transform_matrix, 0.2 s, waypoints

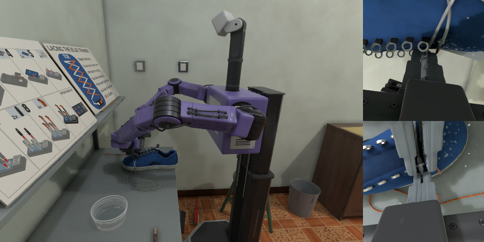R 494 -125 73, 7 34 -94, 98 -20 0, 2. L 504 -90 89, -26 -73 -63, 96 -20 -17, 12. Base. Camera 379 862 567, -11 -94 -31, -99 10 2
right matrix: 0.188 0.979 0.074 0.494 0.919 -0.203 0.338 -0.125 0.346 0.005 -0.938 0.073; gripper: 0.002
left matrix: -0.002 0.965 -0.262 0.504 0.654 -0.197 -0.730 -0.090 -0.756 -0.173 -0.631 0.089; gripper: 0.012
base: 0.000 0.000 0.000

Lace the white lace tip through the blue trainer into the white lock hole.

right matrix: 0.188 0.979 0.075 0.491 0.919 -0.202 0.339 -0.142 0.347 0.005 -0.938 0.069; gripper: 0.000
left matrix: -0.002 0.965 -0.262 0.504 0.654 -0.197 -0.730 -0.090 -0.756 -0.174 -0.631 0.089
